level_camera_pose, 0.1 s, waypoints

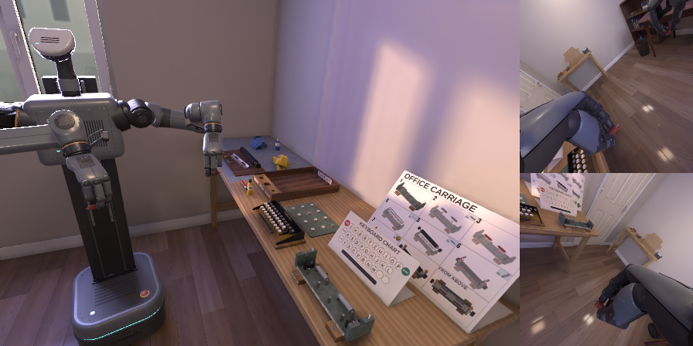R -424 396 644, -1 100 -1, 74 0 -67, 6, tips 17 33 124, 24 57 125, 6 55 124, -13 41 60. L -161 391 872, -1 100 0, -21 0 98, 7, tips 17 -34 124, 25 -60 124, 6 -56 125, -13 -41 60. Base. Camera 630, 2 41 91, 100 -5 0
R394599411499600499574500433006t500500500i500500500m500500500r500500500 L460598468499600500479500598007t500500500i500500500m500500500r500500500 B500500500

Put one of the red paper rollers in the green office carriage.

R394599412499600499574500433000t501508498i500497499m500497499 L460598469500600499479500598000t500496499i500501500m500504498 B527499464
